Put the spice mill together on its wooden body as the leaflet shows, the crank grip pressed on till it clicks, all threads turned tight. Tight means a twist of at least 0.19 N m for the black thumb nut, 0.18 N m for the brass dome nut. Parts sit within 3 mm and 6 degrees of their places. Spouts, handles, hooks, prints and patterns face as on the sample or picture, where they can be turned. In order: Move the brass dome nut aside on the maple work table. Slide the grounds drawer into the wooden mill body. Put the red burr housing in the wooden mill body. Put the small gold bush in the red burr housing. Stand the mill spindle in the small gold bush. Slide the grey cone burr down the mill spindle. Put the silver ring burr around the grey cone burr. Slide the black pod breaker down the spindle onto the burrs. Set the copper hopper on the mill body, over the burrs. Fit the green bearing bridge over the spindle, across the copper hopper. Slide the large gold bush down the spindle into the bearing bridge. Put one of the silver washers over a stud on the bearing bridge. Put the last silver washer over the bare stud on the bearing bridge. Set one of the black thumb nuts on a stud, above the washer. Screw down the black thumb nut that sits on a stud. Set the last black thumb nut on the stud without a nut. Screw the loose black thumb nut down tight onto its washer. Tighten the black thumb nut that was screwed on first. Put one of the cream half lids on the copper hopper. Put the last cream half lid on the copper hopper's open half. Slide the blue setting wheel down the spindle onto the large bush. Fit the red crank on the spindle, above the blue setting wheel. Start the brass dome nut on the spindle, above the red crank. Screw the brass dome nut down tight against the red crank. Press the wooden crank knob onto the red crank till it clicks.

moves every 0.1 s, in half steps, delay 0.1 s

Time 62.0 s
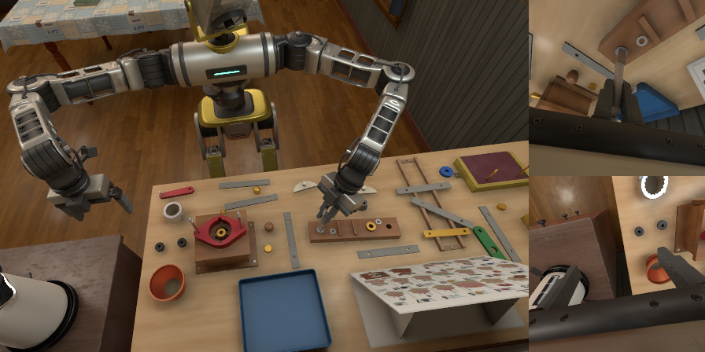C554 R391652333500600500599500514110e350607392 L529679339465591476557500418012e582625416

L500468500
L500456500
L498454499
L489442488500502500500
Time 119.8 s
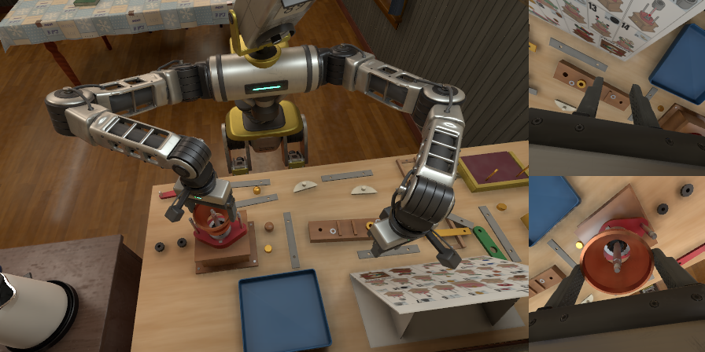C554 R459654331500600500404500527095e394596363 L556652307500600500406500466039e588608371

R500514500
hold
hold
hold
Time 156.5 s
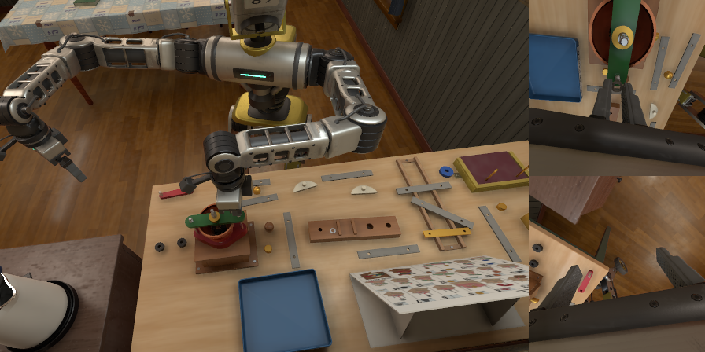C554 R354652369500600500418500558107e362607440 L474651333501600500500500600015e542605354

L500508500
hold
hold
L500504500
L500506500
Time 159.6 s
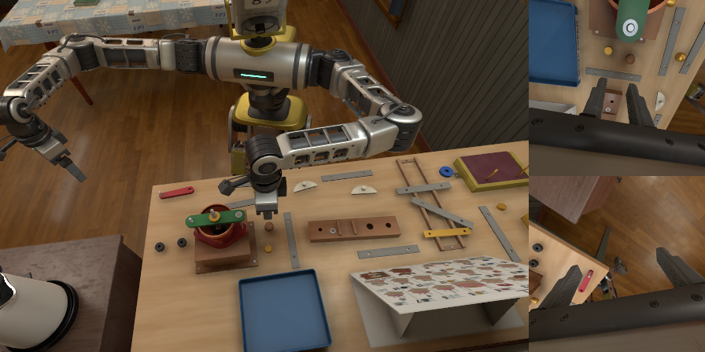C554 R354652369500600500418500558107e362607440 L497657335500600499497501600033e569609358

L604542508501494498500
L602540507500494500500
L602540509500496500500
L602542507500496500500
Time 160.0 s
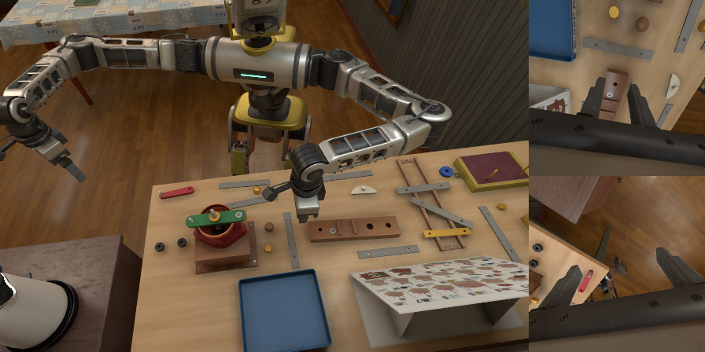C554 R354652369500600500418500558107e362607440 L522667337500600500493500600033e587615368

L596548507501496498500
L584552506501496498500e555514554
L553558503
L523558500500498500500
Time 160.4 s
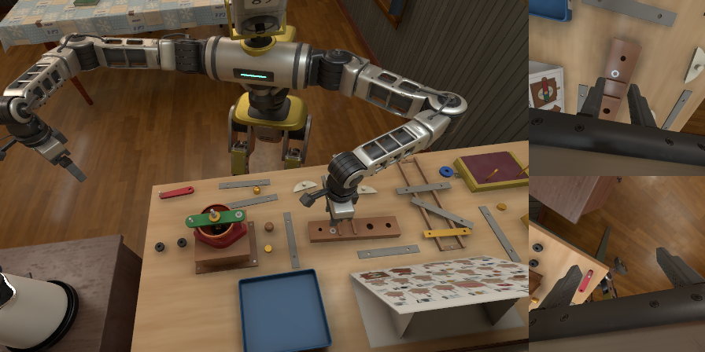C554 R355652369500600500418500558107e362607440 L539678338500600500490500600033e599619378

L506548502
L502530501
L500514500
hold
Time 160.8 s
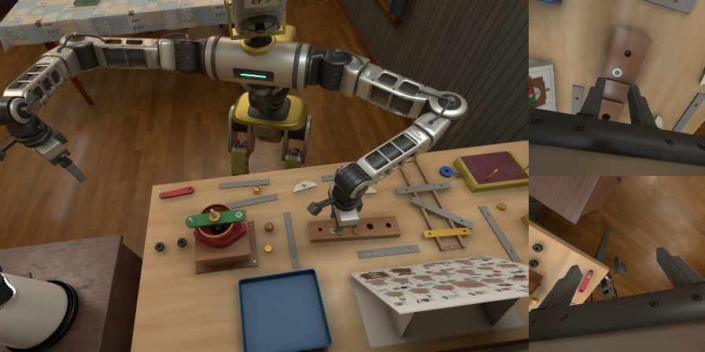C554 R354652369500600500418500558107e362607440 L540686338500600500490500599033e599621378

hold
hold
L500522500
L500544500
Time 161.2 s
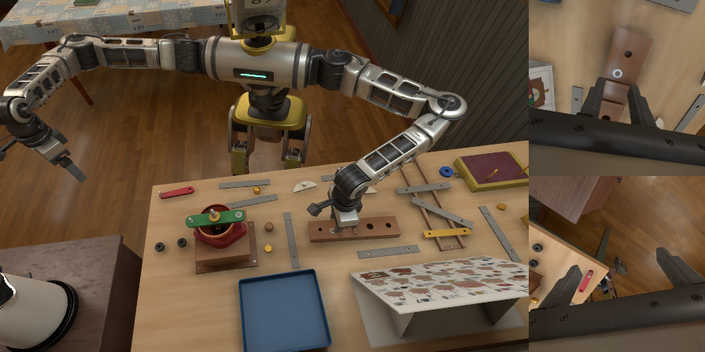C554 R354652369500600500418500558107e362607440 L540689338500600500490500599033e599621378

L499552502
L499544502
L500532500
L500522500
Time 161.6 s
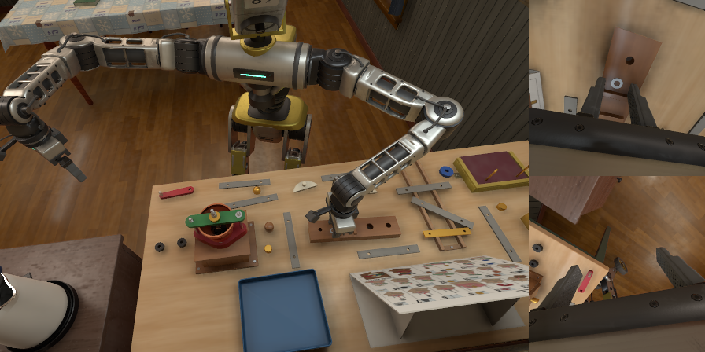C554 R354652369500600500418500558107e362607440 L540697338500600500490500599033e598624377

L500512500
hold
hold
L500502500500500500477
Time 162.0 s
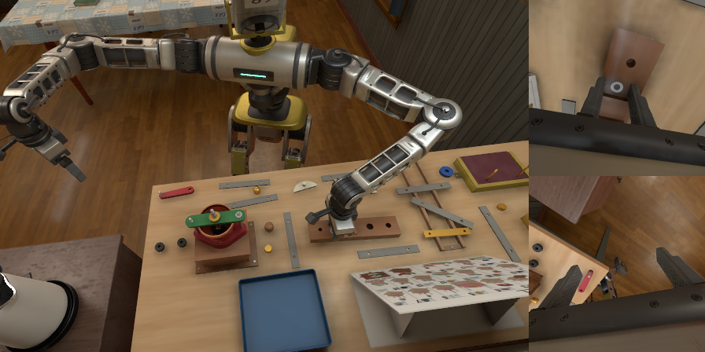C554 R354652369500600500418500558107e362607440 L540698338500600500490500599033e598625377

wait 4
L500502500500500500494
hold
hold
L500476500
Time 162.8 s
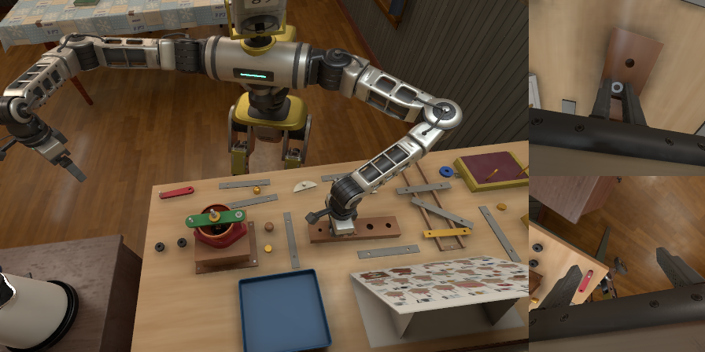C554 R354652369500600500418500558107e362607440 L540698338500600500490500599016e598625377

L498446499
L484420497
Re500500500 L468410497e486468483
L445414496502502501500
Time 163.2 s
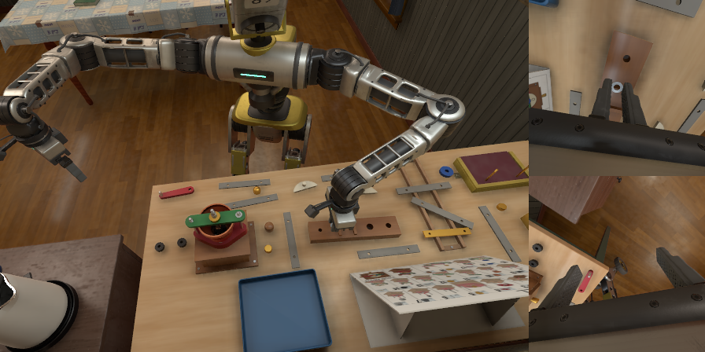C554 R354652369500600500418500558107e362607440 L535681338500600499490501599016e597620376

L426426495502504501500
L413440491500504500500
L405450491
L402454492500502500500
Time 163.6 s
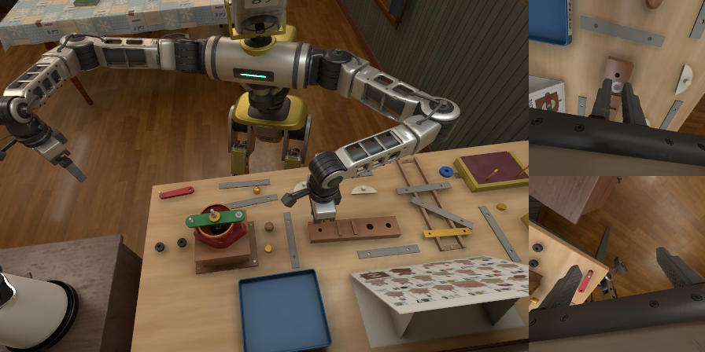C554 R354652369500600500418500558107e362607440 L519669336500600500492500600016e585615366

L402454492500504500500
L403454490500504500500e412470459
L405456491500504500500e412468468
L402456492
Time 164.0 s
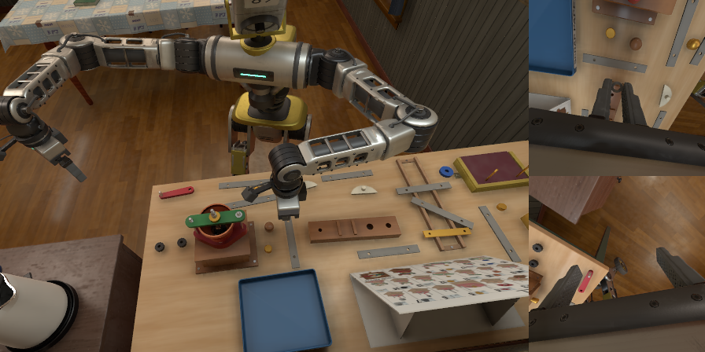C554 R354652369500600500418500558107e362607440 L496659334501600500495500600016e566609357

L402454492499502502500
L403454490498504501500
L405454491
L404454493500504500500
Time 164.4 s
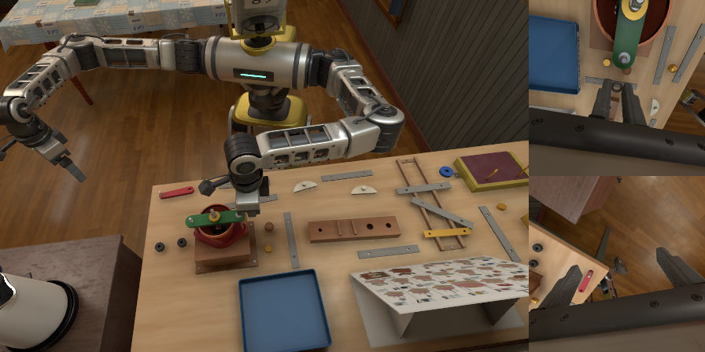C554 R354652369500600500418500558107e362607440 L477650333500600500497500600016e546604354

L402454492500504500500
L402454492
L405458491498502501500
L407476491498504501500
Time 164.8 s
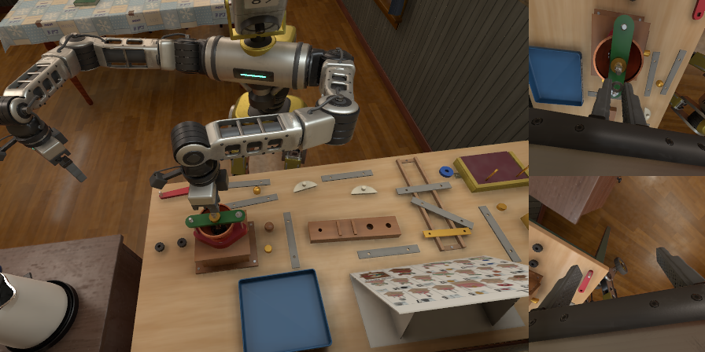C554 R354652369500600500418500558107e362607440 L454639331500600500499500600016e522600358

L411494490
L438526492500502500500
L472556496
L495562494
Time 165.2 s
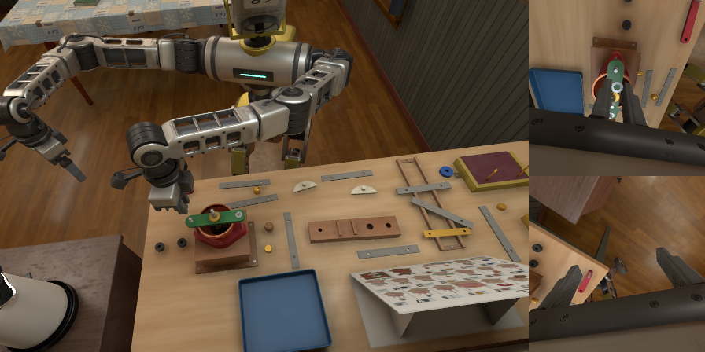C554 R354652369500600500418500558107e362607440 L443645330501600500501500600016e506603364

L501546496
L500528500
L500520500
hold
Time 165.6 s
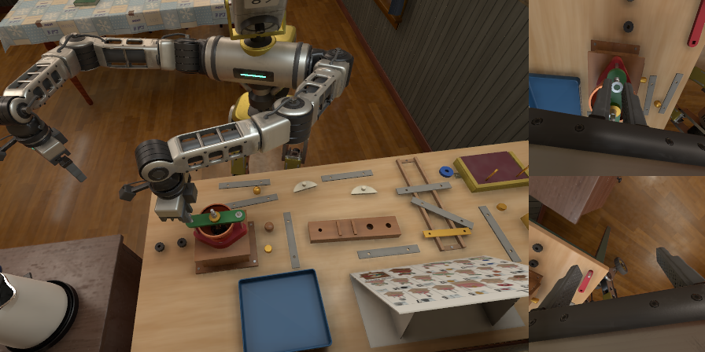C554 R354652369500600500418500558107e362607440 L443652330500600500501500600016e507606362

hold
L500500500
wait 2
L502504501
L502506501
L500510500500498500500
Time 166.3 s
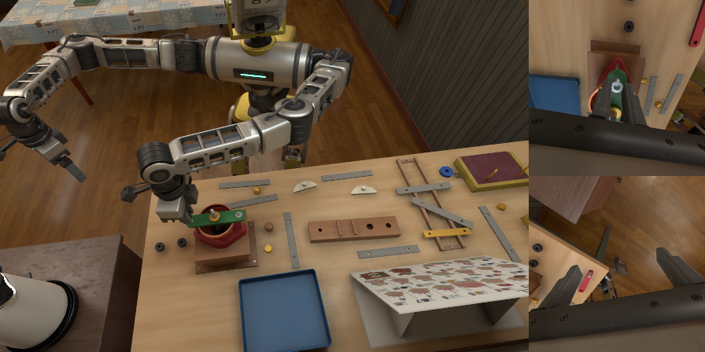C554 R354652369500600500418500558107e362607440 L444653330500600500501500600016e508607362

L500512500
L500514500
L500512500
L500508500
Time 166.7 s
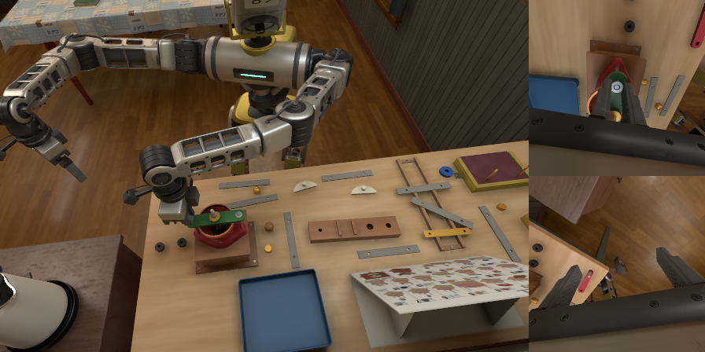C554 R354652369500600500418500558107e362607440 L444656330500600500500500600016e508608361

hold
hold
L500504500
L500508500
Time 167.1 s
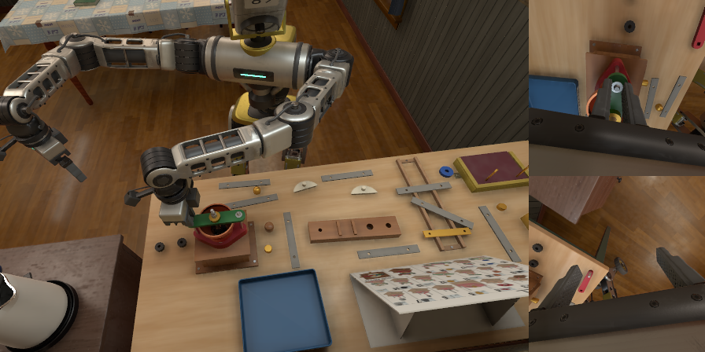C554 R354652369500600500418500558107e362607440 L444656330500600500500500600016e508608361

L500510500
L500510500
hold
hold
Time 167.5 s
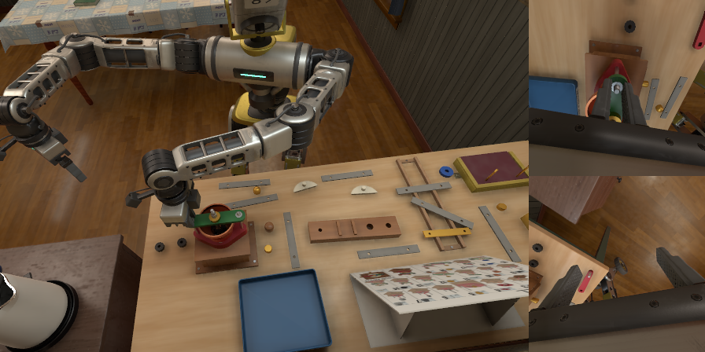C554 R354652369500600500418500558107e362607440 L444658330500600500500500600016e508609361

hold
L500504500500500500513
hold
hold
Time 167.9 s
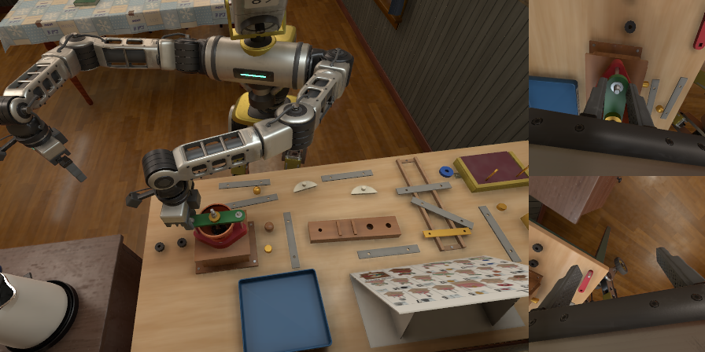C554 R354652369500600500418500558107e362607440 L444658330500600500500500600029e509609361

hold
R510504495498496499460 L502492501
R530512484494488498460 L502464501
R554520472490478497460 L513438504
R573528463488470497500 L536424511
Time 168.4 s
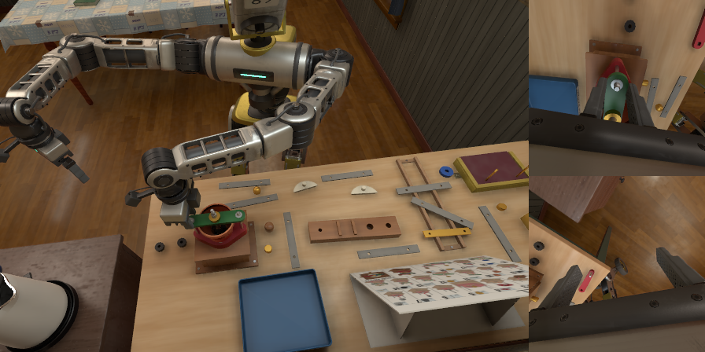C554 R359654367501600498415502553107e361608439 L444653330500600500500500600029e509605361

R583532458487466496500 L566438515
R586532455484466497460 L592468521
R588532455482466497473 L607496525
R588534455482466499500e507500471 L610510528
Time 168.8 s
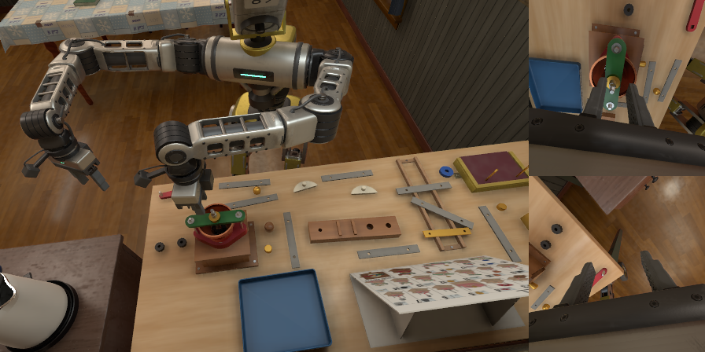C554 R376661358504599488405508530047e362609435 L459643334500600499500501600029e530601356

R586534455484466499500e510496467 L609514528
R586532455483466501500 L609516528
R586534455481466501500 L609518528e611506512
R586532455480466503500 L609516528e609508520
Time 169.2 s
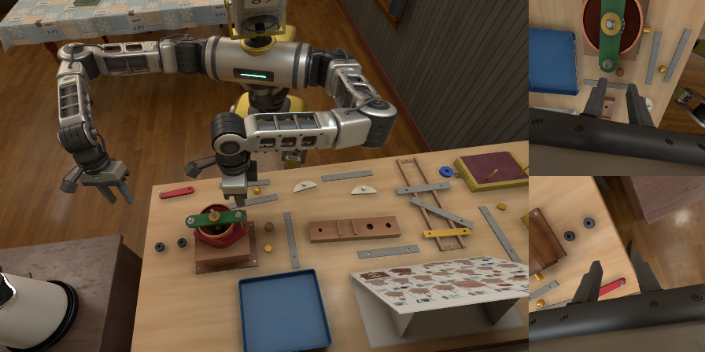C554 R395668348509597478401510504044e365609427 L482646340500600499500501600029e555602355

R586532456480466503500 L609514528e607512527
R588532455480466505500 L609516528
R586536456482468505500 L609516528
R581542457482470505500 L609516528
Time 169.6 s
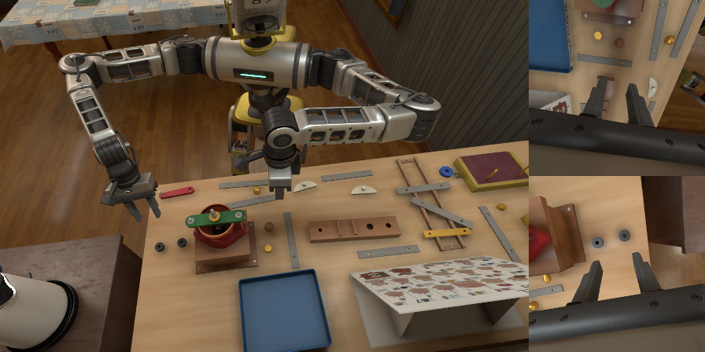C554 R413675338513593467403505478044e370611415 L505649345500600499500501600029e578606363

R564550467484476506500 L603514524
R537558482491486503500 L591512523
R511556493 L572510519
R500542500 L550506513
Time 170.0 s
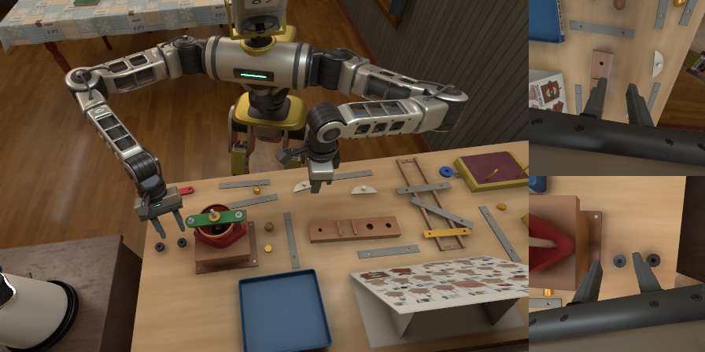C554 R425686333515591461407500464044e374617408 L526651351500600499500501600029e595610375

R498524501e504506495 L531504507
R500510500e500496500
hold
hold
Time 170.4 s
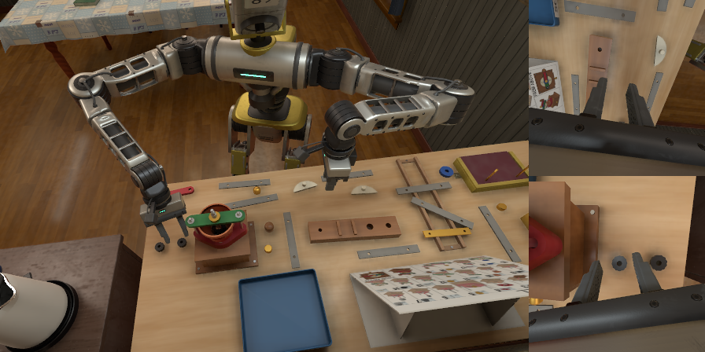C554 R425691333515591461407500464044e374617408 L532652352500600500500500600029e598611378

hold
R500522500
R500544500
R500552500
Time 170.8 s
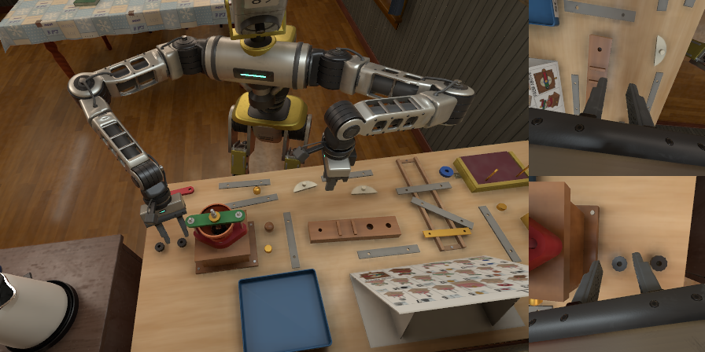C554 R425694333515591461407500464044e375619407 L532652352500600500500500600029e597611378

R500544500 L500500500
R499534502
R499522502
R500512500
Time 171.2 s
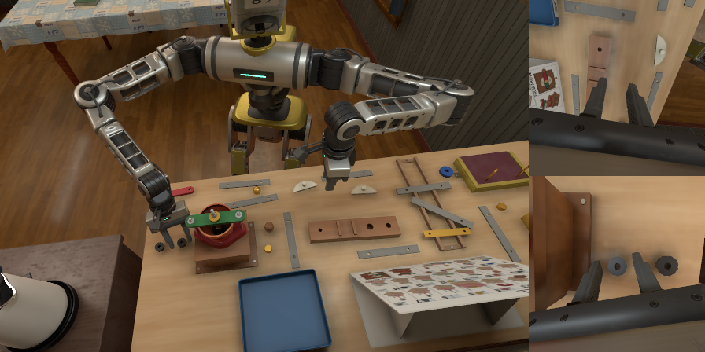C554 R425702333515591461407500464044e375623406 L532652352500600500500500600029e597611378

hold
hold
R500500500500500500460
R500500500500500500460
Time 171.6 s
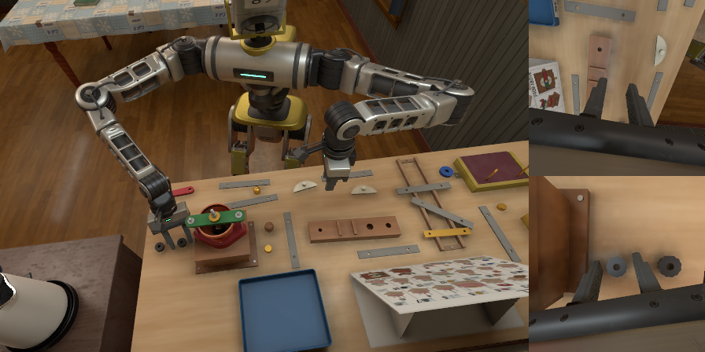C554 R425703333515591461407500464035e376623406 L532652352500600500500500600029e597611378

R500500500500500500465
hold
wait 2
R500472500
R500442500
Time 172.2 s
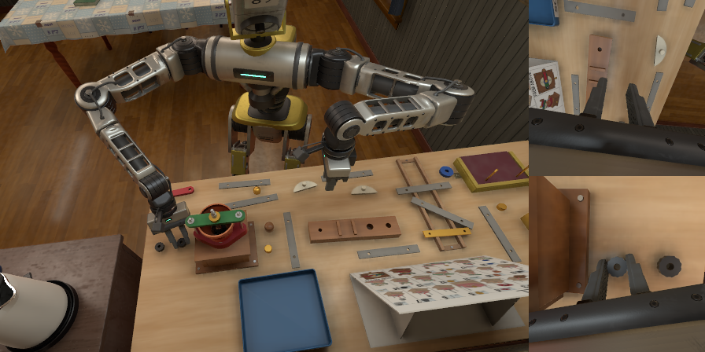C554 R425703333515591461407500464026e375623406 L532652352500600500500500600029e597611378

R500414500e489454516
R500400500e492450514
R502392501500498500500e494450515
R504390499
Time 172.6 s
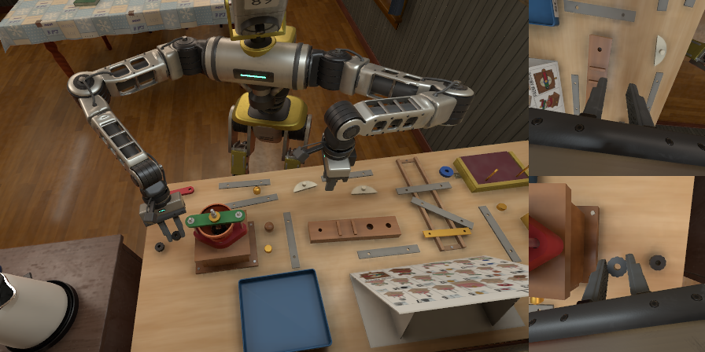C554 R425684333515591460407500464026e373613409 L532652352500600500500500600029e597611378

R511392499500496500500
R516394501502494501500
R527396502502490501500
R537398501502486501500
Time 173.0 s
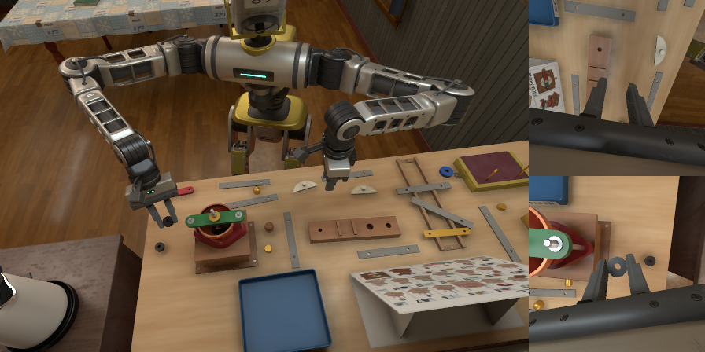C554 R427661333517591461408500460026e374604410 L532652352500600500500500600029e597611378

R555408497501478502500
R571422498503472503500e541460468
R584446500502468501500e544470463
R592468500500464500500e545484459
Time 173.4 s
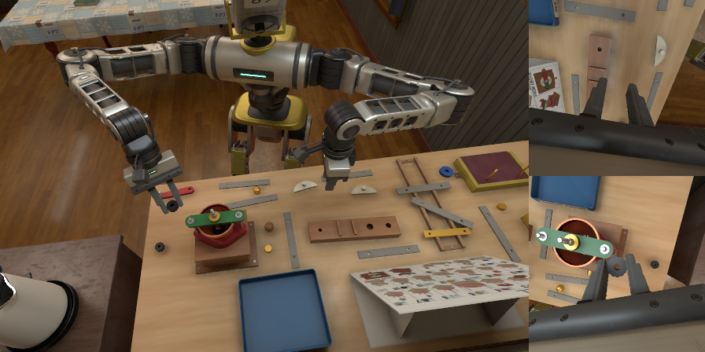C554 R442641333523592467418500443026e382597404 L532652352500600500500500600029e597611378

R594488501501462498500e547498455
R596498499501462498500e550500456
R596502499499462498500
R592506500499464498500
